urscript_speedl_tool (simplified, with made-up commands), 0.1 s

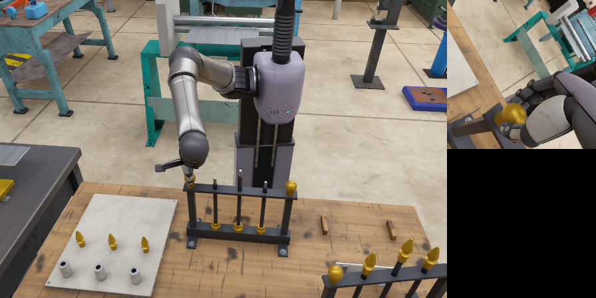R -95 675 740, 0 100 0, -17 0 99, 24, tips 13 18 104, 20 54 105, 5 55 105, -9 36 47. Base. Camera 906, 0 61 79, 100 0 0

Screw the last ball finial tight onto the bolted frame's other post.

speedl(in_tool([-0.003, -0.004, -0.001, 0.03, -0.01, 2.05]), a=5)
rq_move(226)
set_thumb([0.000, 0.000, 0.000])
set_index([0.000, 0.000, 0.000])
set_middle([0.000, 0.000, 0.000])
set_ring([0.000, 0.000, 0.000])
set_base([0.000, 0.000, 0.00])
